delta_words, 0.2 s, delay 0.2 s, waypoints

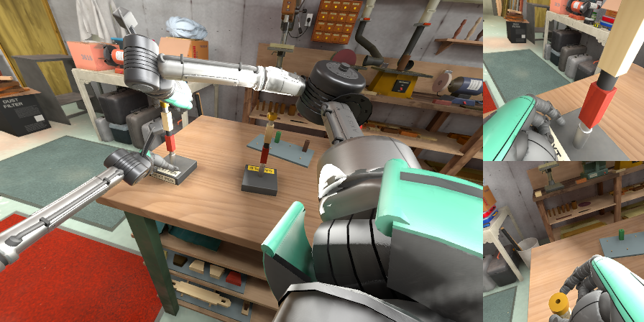R -198 163 501, -56 65 51, 68 1 73, 17, tips 15 26 124, 15 70 125, 6 45 63, -10 43 56, -22 42 51. L -213 365 486, 42 69 59, 81 0 -59, 39, tips 18 -9 125, 16 -84 125, 6 -43 73, -10 -41 64, -21 -39 58. Base. Head -52 30. Camera 1321, 5 56 83, 100 -9 0

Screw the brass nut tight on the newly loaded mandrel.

R right 1 away 2 ccw 18 open 3t500497500i500501500m500499509r500498508l501498507 L down 4 ccw 1 open 1t498500500i499501500m500500499r501500499l500500499 B500500500 E500500
